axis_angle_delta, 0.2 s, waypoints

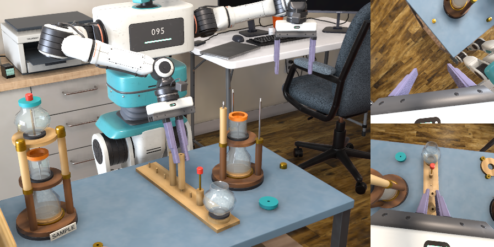R 535 -131 118, 42 -2 -91, -6 -100 -1, 19. L 400 380 258, 0 0 -100, -55 -83 0, 100. Base. Camera 1709 -756 779, -81 44 -39, 49 87 -2

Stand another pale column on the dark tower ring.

right position: -0.3 1.1 6.4; rotation: -0.63 -0.12 -0.77 0.7; gripper: 1.0
left position: 0.0 0.0 0.0; rotation: -0.84 -0.51 0.18 0.3
base: 0.0 0.0 0.0
